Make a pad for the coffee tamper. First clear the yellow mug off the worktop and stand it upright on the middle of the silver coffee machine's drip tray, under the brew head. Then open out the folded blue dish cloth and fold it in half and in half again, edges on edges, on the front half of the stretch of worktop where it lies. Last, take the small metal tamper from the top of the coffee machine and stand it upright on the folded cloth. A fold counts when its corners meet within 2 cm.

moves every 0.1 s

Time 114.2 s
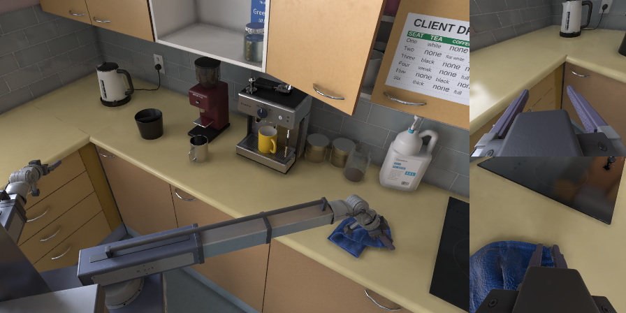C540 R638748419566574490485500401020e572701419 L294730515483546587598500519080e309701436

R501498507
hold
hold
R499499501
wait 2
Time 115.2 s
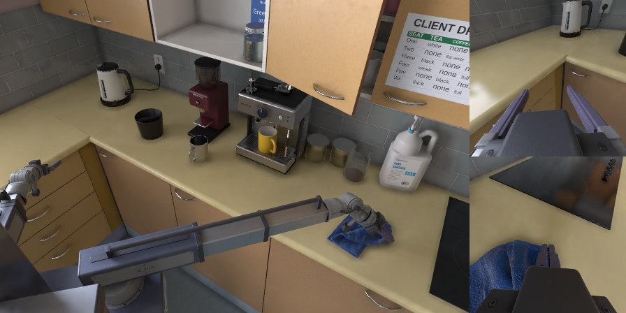C540 R638743423574566491487501401002e568701421 L294730515483546587598500519080e309701436

R492470516499490484500
R491471519499487485500
R490475523500485487500
R489479526500484490500
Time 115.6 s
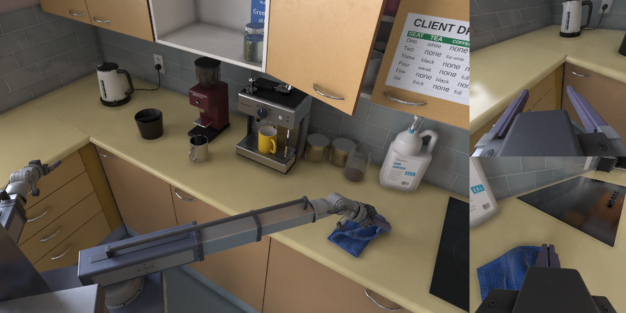C540 R635733431586551504505501400002e558701421 L294730515483546587598500519080e309701436

R488484528501482492500
R488487529501481494500
R488491529501481496500
R488495530500481498500
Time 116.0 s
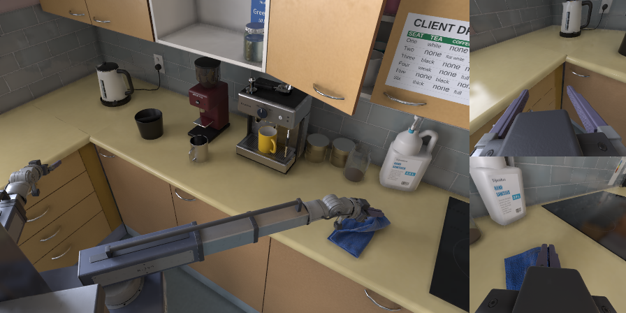C540 R631730441586545523526501403002e553701419 L294730515483546587598500519080e309701436

R488500531500480501500
R488504531499480503500
R489508530498481504500
R489511528496482505500
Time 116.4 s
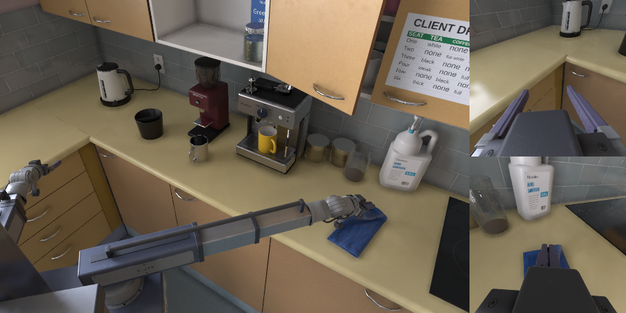C540 R626732454575549545552500414002e555701418 L294730515483546587598500519080e309701436

R491512523496485506500
R493510517497489505500
R496506509498494503500
hold
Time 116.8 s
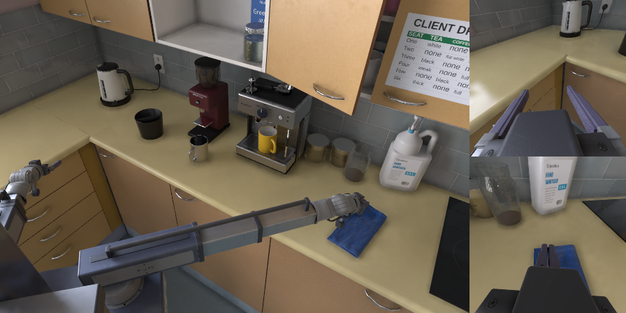C540 R624735459566554552562500422002e559701419 L294730515483546587598500519080e309701436

hold
R499498500500500500500
hold
R496503504498497502500
R492510511496492505500
R490518516493490508500
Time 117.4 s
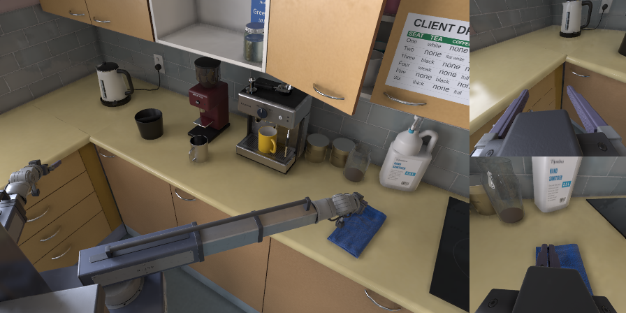C540 R623737461562558554566500425002e560701420 L294730515483546587598500519080e309701436

R491523516490492511500
R494521512490495510518
R496512506
hold
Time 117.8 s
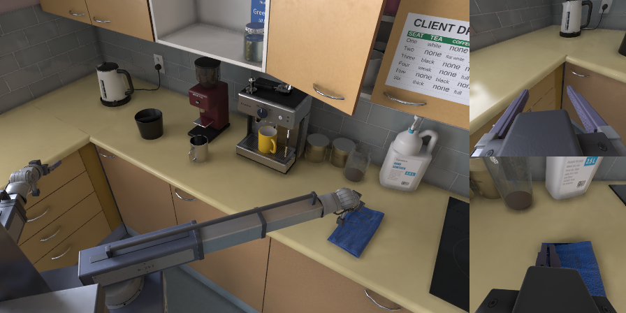C540 R621745466550569551571500430004e565701426 L294730515483546587598500519080e309701436

hold
R499498500
hold
R498498502
R495498504
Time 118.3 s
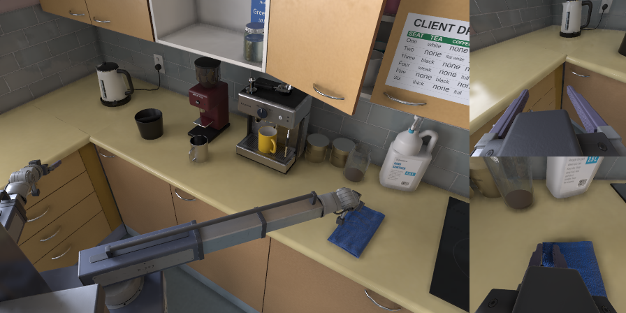C540 R621745466550570551571500430020e565701426 L294730515483546587598500519080e309701436

R491497507
R487494509502500498500
R486489507504501496515
R487482503507503493500
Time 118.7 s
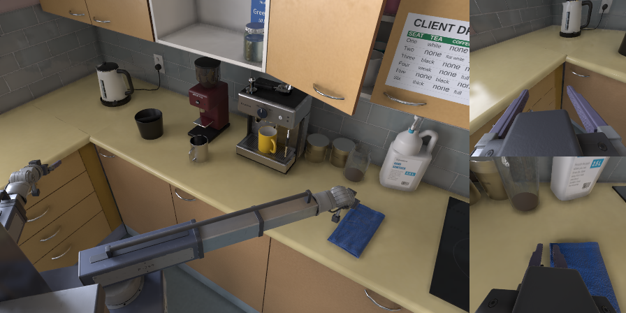C540 R617744469551568553571500430020e560701428 L294730515483546587598500519080e309701436

R491481500507507492500
R497486499504512494500
R502493499501516497500
R505497499499518498500
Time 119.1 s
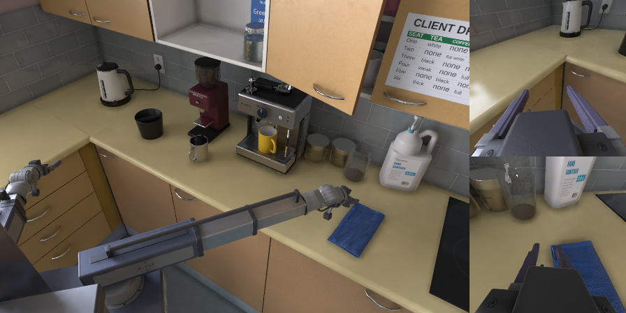C540 R615739469562560550563500422034e552701429 L294730515483546587598500519080e309701436

R506498499499520499500
R505498500499520499500
R505499499499520500500
R504499499499520500500
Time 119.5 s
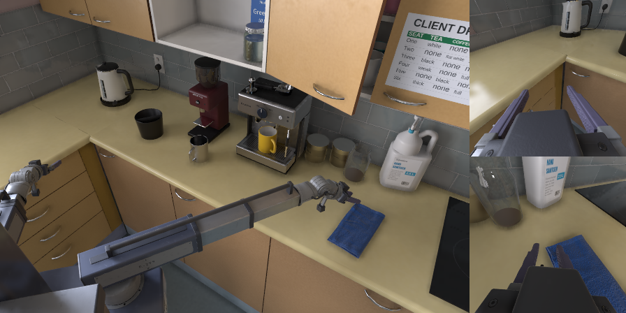C540 R617739468574560529538498408035e548701439 L294730515483546587598500519080e309701436

R504498498499520500500
R504498498499520499500
R504498498499520499500
R504498498499521500500
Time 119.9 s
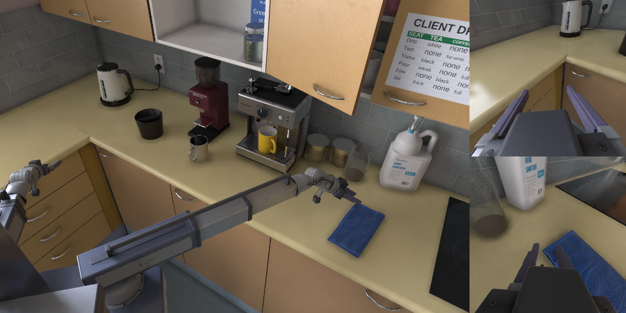C540 R619739468579560511516497401035e547701451 L294730515483546587598500519080e309701436

R503498498499521500500
R503497498499520499500
R503497498499520499500
R502497498498520500500
